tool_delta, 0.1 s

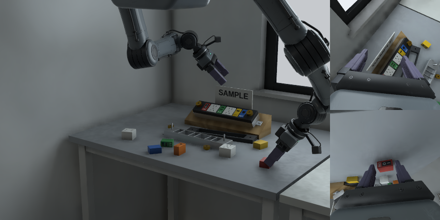R 350 582 1547, -48 83 29, -52 -1 -85, 55. L 237 396 2018, 68 73 -3, -21 16 -96, 94. Base. Camera 611, 0 26 97, 100 1 0

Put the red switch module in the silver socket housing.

R506500508500500500478 L500500500 B500500500
